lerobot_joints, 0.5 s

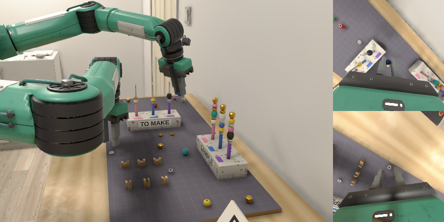R joints 89 28 -91 112 -92 89 41, 495 -58 62, -1 -1 -100, -68 73 0, 32. L joints 105 15 -105 71 -89 84 -91, 740 85 155, 23 16 -96, 57 -82 0, 15. Torso joints 550. Base. Camera 497 -869 450, 19 92 -35, 98 -20 0
{"right_j1.pos": 88.8, "right_j2.pos": 28.4, "right_j3.pos": -91.3, "right_j4.pos": 112.3, "right_j5.pos": -91.7, "right_j6.pos": 89.0, "right_j7.pos": 41.2, "right_grip.pos": 29, "left_j1.pos": 105.1, "left_j2.pos": 15.2, "left_j3.pos": -105.0, "left_j4.pos": 71.0, "left_j5.pos": -89.2, "left_j6.pos": 84.1, "left_j7.pos": -90.5, "left_grip.pos": 14, "t1.pos": 549.6, "forward.pos": 0.0, "left.pos": 0.0, "turn_left.pos": 0.0}

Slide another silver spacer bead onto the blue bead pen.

{"right_j1.pos": 88.5, "right_j2.pos": 28.2, "right_j3.pos": -91.4, "right_j4.pos": 112.0, "right_j5.pos": -92.1, "right_j6.pos": 88.7, "right_j7.pos": 41.0, "right_grip.pos": 29, "left_j1.pos": 112.1, "left_j2.pos": 27.2, "left_j3.pos": -102.8, "left_j4.pos": 89.6, "left_j5.pos": -86.5, "left_j6.pos": 89.4, "left_j7.pos": -85.0, "left_grip.pos": 11, "t1.pos": 549.5, "forward.pos": 0.0, "left.pos": 0.0, "turn_left.pos": 0.0}
